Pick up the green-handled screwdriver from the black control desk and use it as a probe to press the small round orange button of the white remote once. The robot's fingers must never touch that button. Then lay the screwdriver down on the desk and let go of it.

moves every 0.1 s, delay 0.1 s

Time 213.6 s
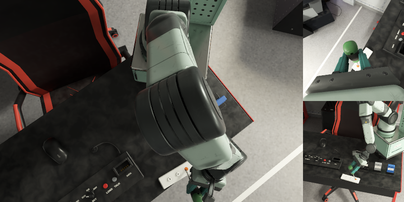C579 R538689209477579444404490526033e511573262

hold
hold
R500500500
hold
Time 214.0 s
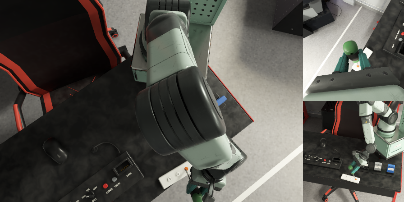C579 R538689210477579444404490526033e511573262

hold
R500496501
R500491501
R500486500
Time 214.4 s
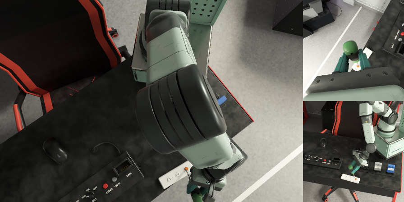C579 R538687210477579443404491525033e511572263

R500485500
R500489500
hold
hold
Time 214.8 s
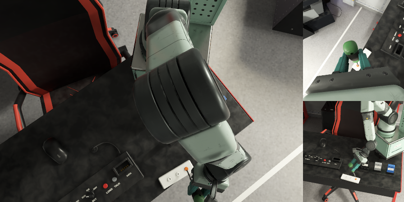C579 R537683210477579444404491526033e511569266

hold
R497493502501500501500
R491486505503500502500
R478480511506499505500
R466479518508498507500
